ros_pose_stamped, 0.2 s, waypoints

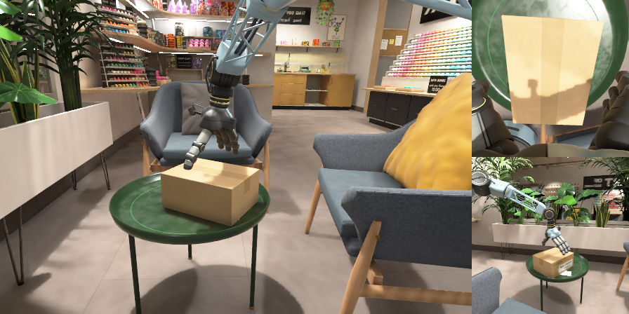R 951 -166 551, 17 4 -98, 24 -97 0, 152, tips 0 -119 156, 30 118 160, 0 118 160, -30 118 160. Camera 321 437 815, 63 -73 -28, -75 -66 2
pose: {position: {x: 0.9505, y: -0.1656, z: 0.5511}, orientation: {x: -0.989, y: -0.119, z: -0.089, w: 0.009}}
gripper: {position: 0.1523}
thumb: {thumb_x: 0.0000, thumb_y: -0.1194, thumb_z: 0.1560}
index: {index_x: 0.0303, index_y: 0.1185, index_z: 0.1602}
middle: {middle_x: 0.0000, middle_y: 0.1185, middle_z: 0.1602}
ring: {ring_x: -0.0303, ring_y: 0.1185, ring_z: 0.1602}

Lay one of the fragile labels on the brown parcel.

pose: {position: {x: 0.9465, y: -0.1663, z: 0.4856}, orientation: {x: -0.989, y: -0.119, z: -0.090, w: 0.008}}
thumb: {thumb_x: 0.0000, thumb_y: -0.1203, thumb_z: 0.1559}
index: {index_x: 0.0303, index_y: 0.1187, index_z: 0.1600}
middle: {middle_x: 0.0000, middle_y: 0.1187, middle_z: 0.1600}
ring: {ring_x: -0.0303, ring_y: 0.1187, ring_z: 0.1600}
